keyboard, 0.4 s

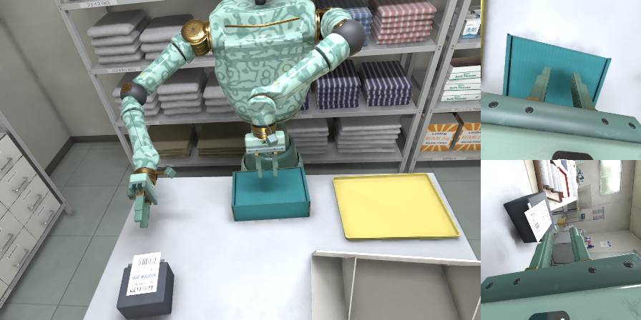R -350 671 539, 7 22 -97, 2 -97 -22, 30. L 4 669 684, 0 95 -30, -100 0 1, 35. Base. Camera 827, -8 66 74, 99 11 0

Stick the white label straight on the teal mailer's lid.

R> d3 f36 s13 k6
